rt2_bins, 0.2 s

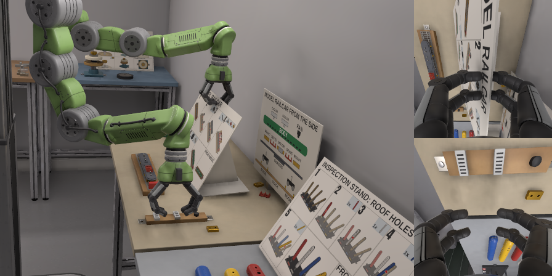R 393 -485 65, -1 -26 -96, 100 -1 -1, 45, tips 18 -31 130, 18 30 131, -18 30 130, -18 -31 130. L 630 -26 244, 1 0 -100, 100 1 1, 0, tips 18 7 131, 18 -9 127, -18 -8 126, -18 8 130. Base. Camera 121 -1563 681, 29 90 -33, 96 -27 9

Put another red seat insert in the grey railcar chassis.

0 128 128 128 128 128 128 163 128 128 128 128 128 128 128 128 128 128 128 128 106 128 137 128 122 128 255 128 128 127 128 128 129 128 128 129 128 128 127 128 128 128
